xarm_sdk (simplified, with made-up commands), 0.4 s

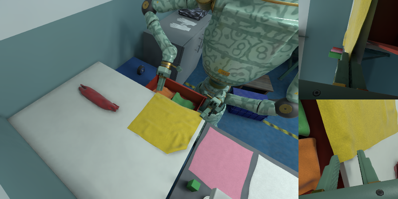R 379 -252 816, 66 21 -72, 73 3 68, 32. L 370 25 780, 98 -19 1, 1 0 -100, 2. Base. Camera 854 4 1405, -50 -34 -79, -61 79 4
right.set_servo_cartesian([379.4, -252.0, 816.1, 136.3, -7.8, 99.8])
right.set_gripper_position(246)
left.set_servo_cartesian([370.4, 24.9, 780.3, -89.6, -0.1, -101.0])
left.set_gripper_position(15)
base.move(0.0, 0.0, 0.0)

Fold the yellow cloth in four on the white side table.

right.set_servo_cartesian([366.4, -253.6, 793.3, 119.1, -5.2, 102.3])
left.set_servo_cartesian([370.7, 25.1, 780.1, -89.7, -0.1, -100.9])
left.set_gripper_position(23)
base.move(-0.1, 0.0, 0.0)
